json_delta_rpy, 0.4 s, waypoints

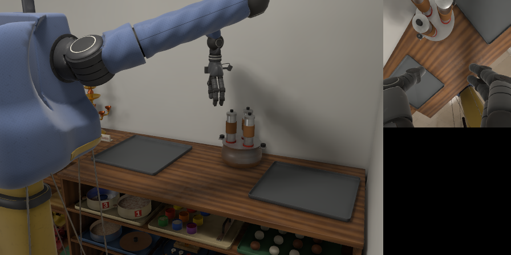R 745 -375 382, 1 0 -100, -77 -64 -1, 100, tips 0 -62 177, 15 60 178, -15 60 178. Base. Camera -838 -1066 823, 84 43 -32, 46 -89 -1

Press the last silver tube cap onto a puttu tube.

{"done": true}
